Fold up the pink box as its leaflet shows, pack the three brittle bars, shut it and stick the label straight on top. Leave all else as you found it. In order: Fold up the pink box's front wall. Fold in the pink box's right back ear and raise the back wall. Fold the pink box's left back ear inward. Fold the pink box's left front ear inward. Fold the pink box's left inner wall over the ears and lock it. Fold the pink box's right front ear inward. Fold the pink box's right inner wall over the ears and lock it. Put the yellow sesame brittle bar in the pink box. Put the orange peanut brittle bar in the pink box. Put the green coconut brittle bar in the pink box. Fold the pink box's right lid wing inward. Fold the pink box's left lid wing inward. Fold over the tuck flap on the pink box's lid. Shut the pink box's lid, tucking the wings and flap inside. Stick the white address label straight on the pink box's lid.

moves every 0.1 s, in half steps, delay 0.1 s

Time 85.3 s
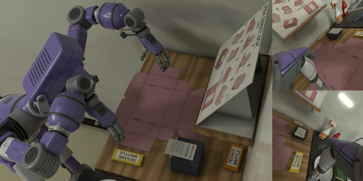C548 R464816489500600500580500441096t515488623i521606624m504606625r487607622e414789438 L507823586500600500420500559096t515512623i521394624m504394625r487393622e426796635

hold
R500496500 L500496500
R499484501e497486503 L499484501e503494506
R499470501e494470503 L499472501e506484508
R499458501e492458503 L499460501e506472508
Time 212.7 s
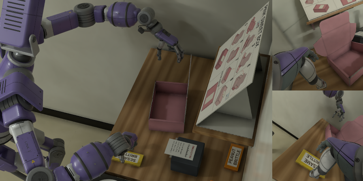C548 R477857494500600500531500595072t515504625i524590626m506591626r490540566e410814433 L526834605504596471406514532078t515500624i523407625m506406625r490460566e430798644

hold
hold
R500516500t500501500i500499500m500498500
R500532500t500504500i500496500m500495500
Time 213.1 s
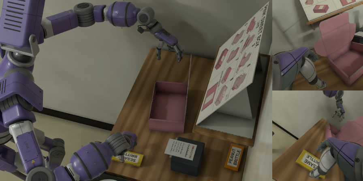C548 R477857494500600500531500595072t515504625i524590626m506591626r490540566e409814433 L525834605504596471406514532078t515500624i523407625m506406625r490460566e429798644

R497536500i500496500
R497530500t500504500i500496500m500495500
R500522500t500504500i500496500m500495500
R500514500t500504500i500496500m500495500
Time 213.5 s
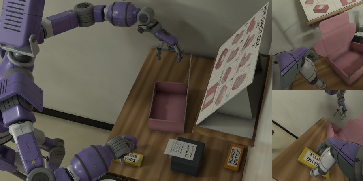C548 R477863494500600500531500595064t515507625i524586626m506586626r490540566e409816434 L525834605504596471406514532078t515500624i523407625m506406625r490460566e429798644

R500506500t500504500i500495500m500495500
Rt500504500i500495500m500495500
Rt500504500i500495500m500498500
Rt500499500i500495500m500500499
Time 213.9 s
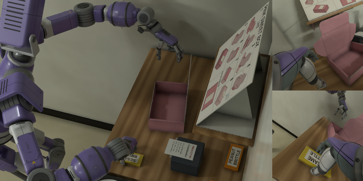C548 R477865494500600500531500595054t515512625i523581626m506580626r490540566e409817434 L525834605504596471406514532078t515500624i523407625m506406625r490460566e429798644

Rt500501500i500499500m500498500
Rt500507499i500498499m500496499r500500499
Rt501514499i500496499m500493499r500500497
Rt501516498i499494499m500493498
Rr500500497
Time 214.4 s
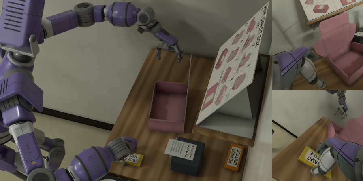C548 R477865494500600500531500595051t515513624i524579625m506579625r490540564e409817434 L525834605504596471406514532078t515500624i523407625m506406625r490460566e429798644

Rt501515498i499492499m500491498r500500497
R500496500r500500497
R500474500r500500497
R499448501
R494422503t500515498r500501497
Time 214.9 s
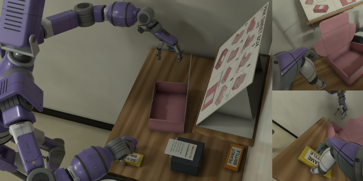C548 R477863494500600500531500595050t515513624i523578625m507578625r490540560e409816434 L525834605504596471406514532078t515500624i523407625m506406625r490460566e429798644

R495406506500502500500
R509410519500514500500
R528426537500526500500r500501498
R544456549500532500500
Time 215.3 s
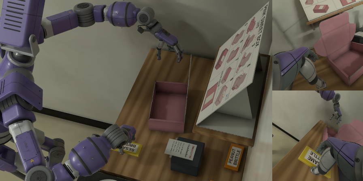C548 R477846496500600500535500594050t515513624i523578625m507578625r490541557e411812433 L525833605504596471406514532078t515500624i523407625m506406625r490460566e429798644

R554480553500536500500
R557494553500538500500
R559498552500540500500
R560498553500540500500
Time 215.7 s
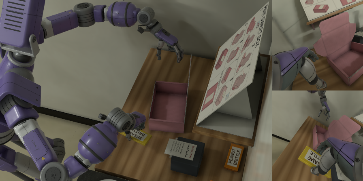C548 R489840508500600500560501580050t515513624i523578625m507578625r490542556e425817444 L525834605504596471406514532078t515500624i523407625m506406625r490460566e429798644

R559498554500540500500e553510552
R559498554500540497500
R560498553500540497500
R559500552500538497500
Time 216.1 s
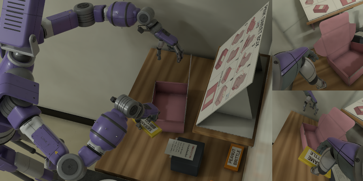C548 R500839518499600500579501562050t515513624i523578625m507578625r490542556e434819453 L525833605504596471406514532078t515500624i523407625m506406625r490460566e429798644

R559500554499540499500
R555502556499540499500
R549504559500540500500
R542508561500538500500
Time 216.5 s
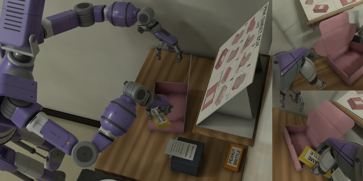C548 R512839529499600500593501537050t515513624i523578625m507578625r490542556e444820467 L525834605504596471406514532078t515500624i523407625m506406625r490460566e429798644

R535510565499538499500
R527514568500538497500
R521516571500538497500
R517518570499538499500
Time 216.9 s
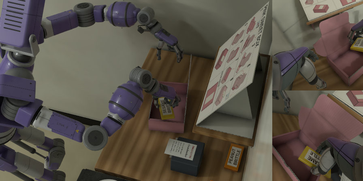C548 R520841544500600500600500506050t515513624i523578625m507578625r490542556e452819490 L525834605504596471406514532078t515500624i523407625m506406625r490460566e429798644

R512514563499534499500
R506512544500522500500
R502506521500510500500
R502504507
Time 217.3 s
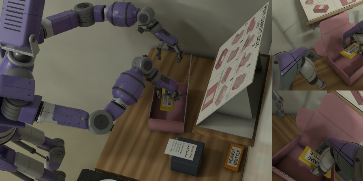C548 R522843555500600500599500487050t515513624i523578625m507578625r490542556e454818501 L525834605504596471406514532078t515500624i523407625m506406625r490460566e429798644

hold
hold
hold
R500534500
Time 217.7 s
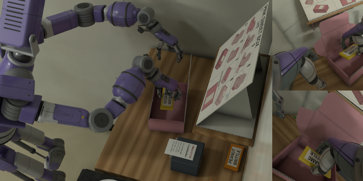C548 R523844556500600500599500485050t515513624i523578625m507578625r490542556e454818502 L525834605504596471406514532078t515500624i523407625m506406625r490460566e429798644

R501568499e490526493
R501578499
R501562499
R500548500
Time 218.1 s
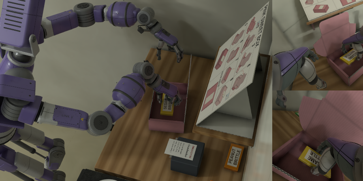C548 R523856556500600500599500485050t515513624i523578625m507578625r490542556e451823502 L525834605504596471406514532078t515500624i523407625m506406625r490460566e429798644

R500536500
R500526500
R500520500
R500510500
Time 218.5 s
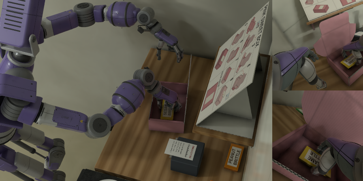C548 R523864556500600500599500485050t515513624i523578625m507578625r490542556e450826502 L525834605504596471406514532078t515500624i523407625m506406625r490460566e429798644

hold
R500500500
hold
Rt500511499i500495500m499493499r500501500
Rt500504500i500498500m500498500r500501500
Rt500499500i500501500m500501500r500499500
Rt500499500i500501500r500499500
Rt500498500i500502500m500502500
